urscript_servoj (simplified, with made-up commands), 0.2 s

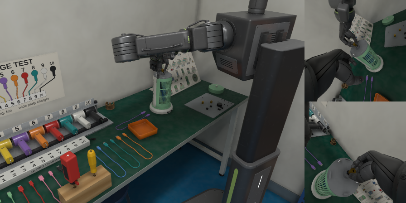R joints 83 8 -104 85 49 -55 67, 541 102 1074, 0 -1 -100, 89 46 -1, 12, tips 13 27 105, 19 53 105, 5 50 105, -8 35 50, -18 34 45. L joints 72 73 -93 131 49 -47 41, 431 204 1096, 0 -2 -100, -86 50 -1, 23, tips 13 -15 104, 13 -64 105, 6 -37 62, -8 -33 55, -18 -33 50. Torso joints 917. Base. Camera -588 836 1582, 76 -45 -48, -50 -87 2
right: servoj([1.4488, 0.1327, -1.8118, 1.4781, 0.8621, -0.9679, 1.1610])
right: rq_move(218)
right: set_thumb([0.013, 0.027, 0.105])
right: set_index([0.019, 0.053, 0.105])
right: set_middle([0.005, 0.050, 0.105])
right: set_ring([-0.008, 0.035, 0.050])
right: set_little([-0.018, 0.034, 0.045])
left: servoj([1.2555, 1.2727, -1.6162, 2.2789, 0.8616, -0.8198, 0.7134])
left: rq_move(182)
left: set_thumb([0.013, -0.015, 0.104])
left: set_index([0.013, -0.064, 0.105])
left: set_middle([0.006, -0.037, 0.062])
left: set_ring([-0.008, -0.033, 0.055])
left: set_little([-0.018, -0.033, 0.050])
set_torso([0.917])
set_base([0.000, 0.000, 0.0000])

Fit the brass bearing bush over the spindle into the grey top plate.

right: servoj([1.4351, 0.1272, -1.8165, 1.4660, 0.8498, -0.9595, 1.1627])
right: rq_move(255)
right: set_thumb([0.013, 0.033, 0.103])
right: set_index([0.019, 0.050, 0.104])
right: set_middle([0.005, 0.047, 0.104])
left: rq_move(181)
left: set_thumb([0.012, -0.015, 0.104])
left: set_little([-0.017, -0.032, 0.049])
set_base([0.000, 0.000, 0.0006])
